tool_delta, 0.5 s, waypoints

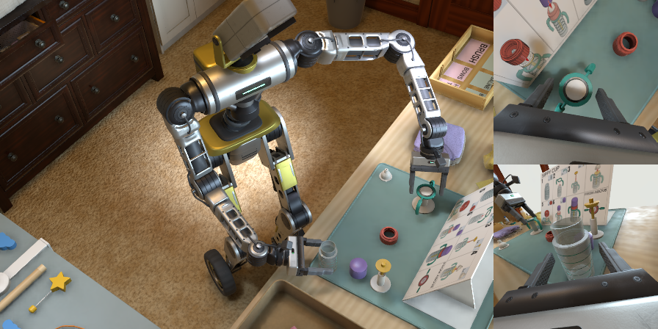R 110 1562 970, 99 16 -2, -2 -1 -100, 84. L 437 1539 1185, -6 91 -42, -99 0 15, 80. Base. Camera 2360, -6 75 65, 100 8 0

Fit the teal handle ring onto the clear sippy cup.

R500500499500500500464 L500500500500500500474 B500500500
